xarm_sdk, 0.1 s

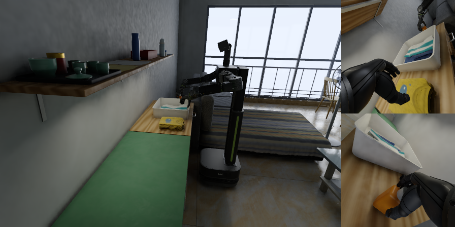R 528 -330 865, 3 4 -100, 53 85 5, 60, tips 12 3 104, 18 75 105, 3 76 105, -11 76 102, -23 77 91. L 396 398 1002, 18 -18 -97, -69 68 -25, 52, tips 12 -7 104, 18 -72 105, 3 -72 105, -11 -71 102, -24 -74 91. Base. Camera 279 1964 1500, 15 -93 -35, -99 -16 2
right.set_servo_cartesian([527.5, -330.3, 865.4, 177.0, 0.3, 148.0])
right.set_gripper_position(635)
right.move_thumb(12.3, 2.9, 104.5)
right.move_index(17.6, 75.5, 104.9)
right.move_middle(3.0, 75.9, 105.4)
right.move_ring(-10.7, 76.0, 102.4)
right.move_little(-22.9, 77.2, 90.9)
left.set_servo_cartesian([396.4, 397.9, 1001.6, -165.3, 0.1, -134.5])
left.set_gripper_position(554)
left.move_thumb(12.2, -6.7, 104.2)
left.move_index(17.7, -71.5, 105.1)
left.move_middle(3.2, -72.0, 105.0)
left.move_ring(-10.8, -71.4, 102.0)
left.move_little(-23.6, -73.8, 91.4)
base.move(0.0, 0.0, 0.0)

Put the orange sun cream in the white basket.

right.set_servo_cartesian([527.5, -330.3, 865.2, 177.1, 0.4, 148.0])
right.set_gripper_position(613)
right.move_thumb(12.3, 5.4, 104.5)
right.move_index(17.6, 72.0, 104.9)
right.move_middle(3.0, 73.5, 105.4)
right.move_ring(-10.7, 74.0, 102.4)
right.move_little(-22.8, 74.9, 91.5)
left.set_gripper_position(558)
left.move_thumb(12.4, -6.5, 104.3)
left.move_index(17.6, -71.4, 105.1)
left.move_middle(3.1, -72.0, 105.1)
left.move_ring(-10.8, -71.3, 101.9)
left.move_little(-23.5, -73.9, 91.3)
base.move(0.0, -0.1, 0.0)
